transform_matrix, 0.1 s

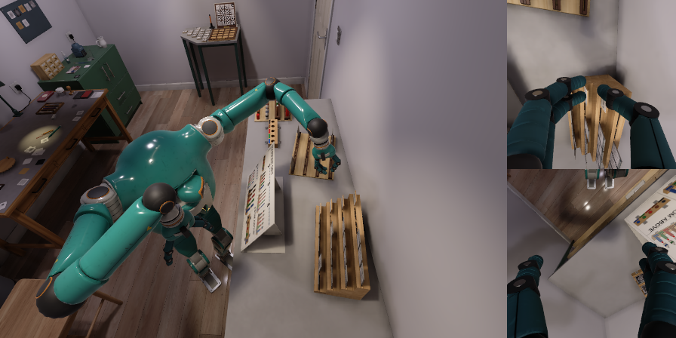R 352 -119 366, 0 0 -100, 0 100 0, 126, tips 0 -75 146, 12 74 147, -12 74 147. L 459 500 217, 26 16 -95, 81 49 30, 14, tips 0 16 145, 12 -15 146, -12 -14 146. Base. Camera 744 -174 1041, -49 43 -76, 73 68 -8
right matrix: -1.000 0.002 0.002 0.352 0.002 1.000 0.002 -0.119 -0.002 0.002 -1.000 0.366; gripper: 0.126; thumb: 0.000 -0.075 0.146; index: 0.012 0.074 0.147; middle: -0.012 0.074 0.147
left matrix: -0.518 0.815 0.260 0.459 0.855 0.494 0.158 0.500 0.000 0.304 -0.953 0.217; gripper: 0.014; thumb: 0.000 0.016 0.145; index: 0.012 -0.015 0.146; middle: -0.012 -0.014 0.146
base: 0.000 0.000 0.000

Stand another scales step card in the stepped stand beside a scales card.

right matrix: -1.000 0.002 0.003 0.352 0.002 1.000 0.001 -0.119 -0.003 0.001 -1.000 0.366
left matrix: -0.519 0.820 0.242 0.417 0.855 0.499 0.140 0.532 -0.006 0.280 -0.960 0.205; gripper: 0.015; thumb: 0.000 0.017 0.145; middle: -0.012 -0.015 0.146
